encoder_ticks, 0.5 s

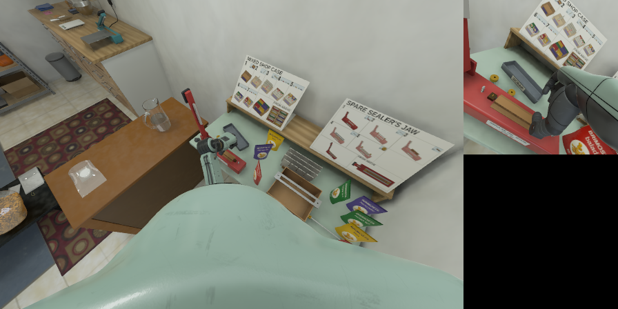R joints -8 5 106 -36 -81 49, 610 -43 874, 11 -12 -99, 69 -71 16, 33, tips 21 20 132, 21 92 133, 8 53 89, -13 49 80. Torso joints 680. Camera 98 -7 1644, 51 -6 -86, -12 -99 0
1958,2110,3250,1638,1124,2611,33,21,20,132,21,92,133,8,53,89,-13,49,80,680

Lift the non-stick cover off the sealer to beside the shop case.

1969,2148,3172,1712,1082,2631,33,21,20,132,21,92,133,8,53,89,-13,49,80,680
